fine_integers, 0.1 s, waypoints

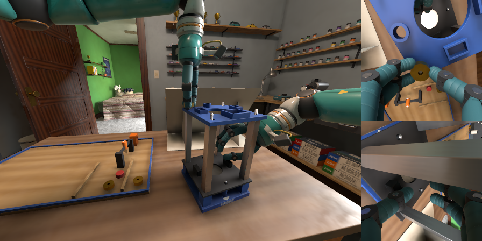R 527 13 98, -23 78 -58, -17 56 81, 22, tips 0 -20 146, 12 19 146, -12 19 146. L 503 117 237, 0 0 -100, -98 -17 0, 16, tips 0 17 145, 12 -16 146, -12 -16 146. Base. Head 19 17. Camera 195 31 285, 90 32 -30, 33 -94 0
52663,1286,9790,3866,-26527,-13647,2192,0,-2011,14575,1151,1891,14648,-1152,1891,14647,50252,11720,23685,24050,-20194,-15,1617,0,1732,14459,1151,-1618,14581,-1152,-1571,14599,0,0,0,3388,3006

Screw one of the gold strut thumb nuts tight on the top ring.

52632,1257,9381,3914,-26652,-13556,3022,0,-2908,14677,1152,1880,14620,-1152,1880,14620,50339,11893,23669,15735,-27180,1,50,0,982,14209,1151,-1017,14381,-1152,-971,14399,6,-42,-6,3303,3016
